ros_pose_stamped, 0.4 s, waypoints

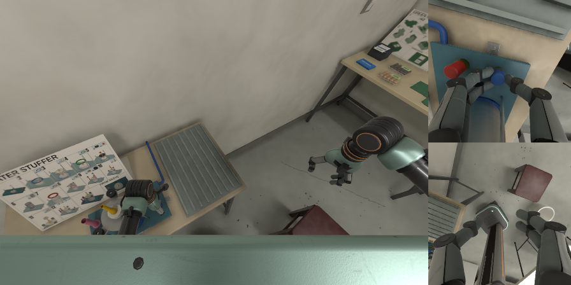R 351 -377 1092, 0 0 -100, -50 -87 0, 56, tips 0 -37 145, 12 36 146, -12 36 146. L 300 248 846, 1 0 -100, -77 -64 -1, 15, tips 0 15 145, 12 -18 146, -12 -16 146. Base. Head 0 57. Camera 121 -2 1654, 54 0 -84, 0 -100 0
right_pose: {position: {x: 0.3511, y: -0.3766, z: 1.0917}, orientation: {x: -0.966, y: 0.257, z: -0.001, w: 0.001}}
right_gripper: {position: 0.0563}
right_thumb: {thumb_x: 0.0000, thumb_y: -0.0373, thumb_z: 0.1453}
right_index: {index_x: 0.0115, index_y: 0.0360, index_z: 0.1463}
right_middle: {middle_x: -0.0115, middle_y: 0.0362, middle_z: 0.1462}
left_pose: {position: {x: 0.3002, y: 0.2479, z: 0.8462}, orientation: {x: -0.907, y: 0.422, z: -0.002, w: 0.002}}
left_gripper: {position: 0.0151}
left_thumb: {thumb_x: 0.0000, thumb_y: 0.0153, thumb_z: 0.1447}
left_index: {index_x: 0.0115, index_y: -0.0178, index_z: 0.1461}
left_middle: {middle_x: -0.0115, middle_y: -0.0160, middle_z: 0.1458}
base: {forward: 0.0000, left: 0.0000, turn_left: 0.000}
head: {pan: 0.001, tilt: 1.001}

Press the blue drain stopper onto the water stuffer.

right_pose: {position: {x: 0.3509, y: -0.3765, z: 1.0919}, orientation: {x: -0.966, y: 0.257, z: -0.001, w: 0.001}}
right_gripper: {position: 0.0564}
right_thumb: {thumb_x: 0.0000, thumb_y: -0.0379, thumb_z: 0.1454}
right_index: {index_x: 0.0115, index_y: 0.0357, index_z: 0.1463}
right_middle: {middle_x: -0.0115, middle_y: 0.0365, middle_z: 0.1462}
left_pose: {position: {x: 0.2987, y: 0.2478, z: 0.8350}, orientation: {x: -0.907, y: 0.422, z: -0.002, w: 0.001}}
left_gripper: {position: 0.0006}
left_thumb: {thumb_x: 0.0000, thumb_y: -0.0057, thumb_z: 0.1347}
left_index: {index_x: 0.0115, index_y: 0.0012, index_z: 0.1382}
left_middle: {middle_x: -0.0115, middle_y: 0.0005, middle_z: 0.1389}
base: {forward: -0.0002, left: 0.0002, turn_left: 0.000}
